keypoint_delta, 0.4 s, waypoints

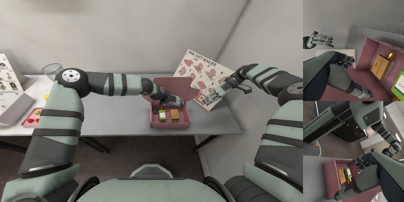R 340 458 356, -31 95 2, -77 -24 -59, 79, tips 12 -6 104, 18 85 105, 3 85 105, -11 85 102. L 126 497 350, 6 93 37, -99 2 10, 76, tips 12 5 105, 17 -84 106, 3 -83 106, -11 -84 103. Base. Head 0 52. Camera 1453, 0 79 61, 100 0 0

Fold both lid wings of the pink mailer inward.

R480500515497499497503501503t500500500i500500500m500500500r500500500 L396467514528513493528499451t500502500i500499500m500498500r500498500 B500500500
